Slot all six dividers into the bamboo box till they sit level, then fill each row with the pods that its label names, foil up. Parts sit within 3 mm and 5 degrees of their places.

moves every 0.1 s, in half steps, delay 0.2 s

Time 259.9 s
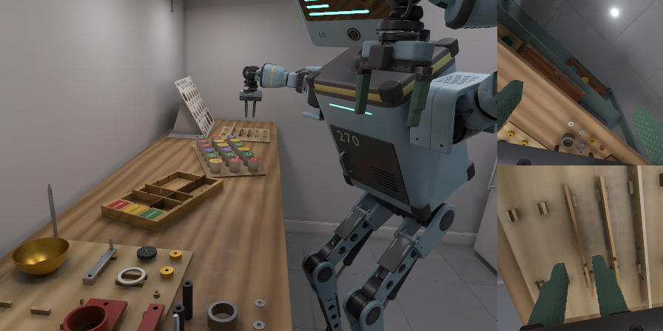C518 R506581694499600498400499504026e569531649 L563527405501600499546499411110e638481388

hold
hold
R500522500
R499546502
R499560502
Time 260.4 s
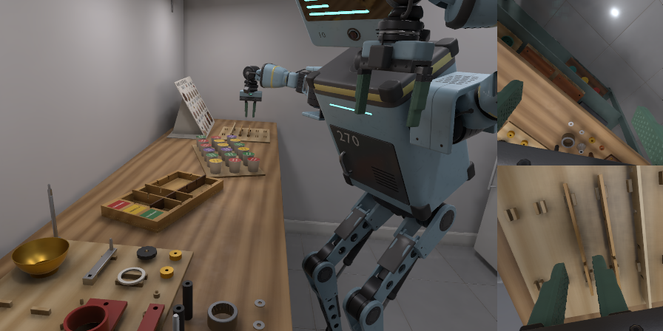C518 R506581694499600498400499504026e569531649 L563527405501600499546499411110e638481388

R499562502e501526498
R502554501e497524501
R502544501e501518498
R502532501
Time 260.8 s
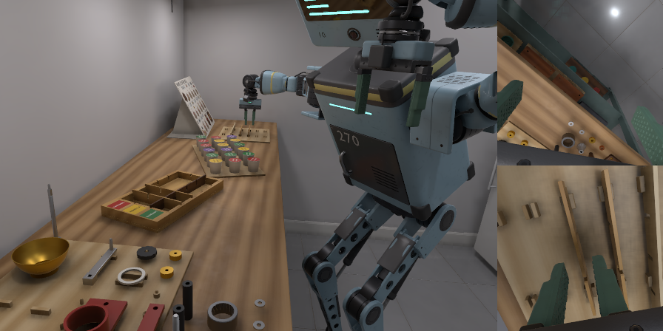C518 R506593694499600498400499504026e569535649 L563527405501600499546499411110e638481388

R500520500
R500510500
R500504500
hold
